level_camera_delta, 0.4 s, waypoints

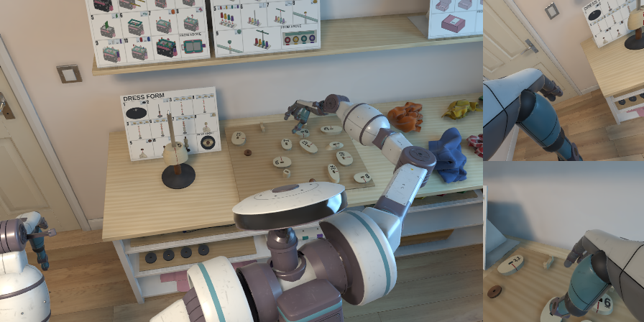R 242 1230 1397, -54 83 -15, -31 -2 95, 47, tips 21 12 153, 22 104 155, 9 55 93. L -581 1045 634, 0 100 0, 38 0 -92, 119, tips 22 14 152, 30 -130 154, 6 -130 154. Base. Camera 2150, 1 73 68, 100 -1 0

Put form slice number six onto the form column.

R593534544500500500501t500499500i499500500m500500500 L500500500500500500500 B500500500
